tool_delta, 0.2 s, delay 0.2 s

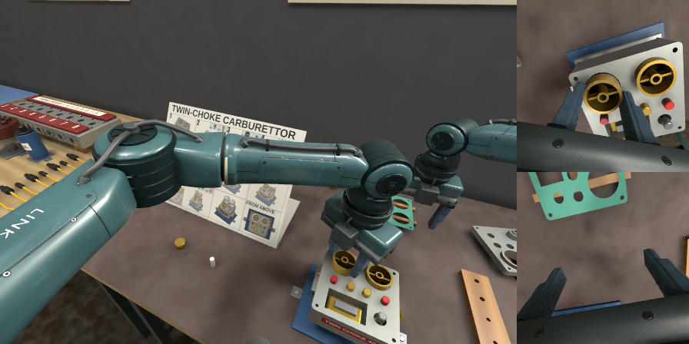R 346 410 375, -1 100 1, 91 1 -42, 96. L 160 390 248, 0 100 0, 57 0 -82, 42. Base. Head 0 37. Camera 516, 0 60 80, 100 0 0

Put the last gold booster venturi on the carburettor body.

R500500500 L501500500500500500490 B500500500
